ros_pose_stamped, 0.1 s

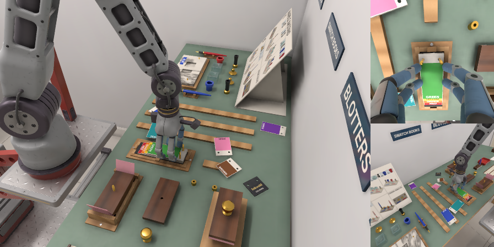R 630 128 884, 2 1 -100, 0 -100 -1, 42, tips 18 -29 146, 18 28 147, -18 29 146, -18 -28 146. Base. Camera 845 -433 1498, -22 73 -65, 96 29 0
pose: {position: {x: 0.6296, y: 0.1283, z: 0.8840}, orientation: {x: -1.000, y: -0.002, z: -0.008, w: 0.004}}
gripper: {position: 0.0416}
thumb: {thumb_x: 0.0184, thumb_y: -0.0291, thumb_z: 0.1464}
index: {index_x: 0.0184, index_y: 0.0285, index_z: 0.1467}
middle: {middle_x: -0.0184, middle_y: 0.0286, middle_z: 0.1463}
ring: {ring_x: -0.0184, ring_y: -0.0284, ring_z: 0.1463}
base: {forward: 0.0000, left: 0.0000, turn_left: 0.000}

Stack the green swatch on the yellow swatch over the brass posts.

pose: {position: {x: 0.6297, y: 0.1284, z: 0.8838}, orientation: {x: -1.000, y: -0.002, z: -0.008, w: 0.004}}
gripper: {position: 0.0427}
thumb: {thumb_x: 0.0184, thumb_y: -0.0297, thumb_z: 0.1464}
index: {index_x: 0.0184, index_y: 0.0295, index_z: 0.1468}
middle: {middle_x: -0.0184, middle_y: 0.0297, middle_z: 0.1464}
ring: {ring_x: -0.0184, ring_y: -0.0307, ring_z: 0.1463}
